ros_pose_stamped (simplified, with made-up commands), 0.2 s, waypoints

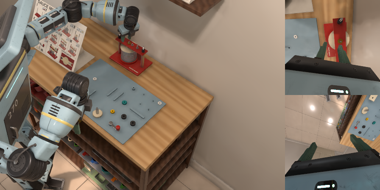R 418 -112 398, 0 1 -100, 0 100 1, 110. L 465 607 207, -18 21 -96, 75 66 0, 36. Base. Camera 710 -813 1450, -6 63 -77, 99 15 5
right_pose: {position: {x: 0.4177, y: -0.1119, z: 0.3977}, orientation: {x: 0.002, y: 1.000, z: 0.003, w: 0.001}}
right_gripper: {position: 0.1100}
left_pose: {position: {x: 0.4645, y: 0.6074, z: 0.2068}, orientation: {x: -0.406, y: -0.903, z: -0.059, w: 0.127}}
left_gripper: {position: 0.0355}
base: {forward: 0.0000, left: 0.0000, turn_left: 0.000}

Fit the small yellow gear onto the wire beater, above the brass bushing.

right_pose: {position: {x: 0.4176, y: -0.1117, z: 0.3976}, orientation: {x: 0.002, y: 1.000, z: 0.003, w: 0.001}}
left_pose: {position: {x: 0.4517, y: 0.5743, z: 0.1985}, orientation: {x: -0.329, y: -0.933, z: -0.049, w: 0.139}}
base: {forward: 0.0002, left: -0.0001, turn_left: 0.000}
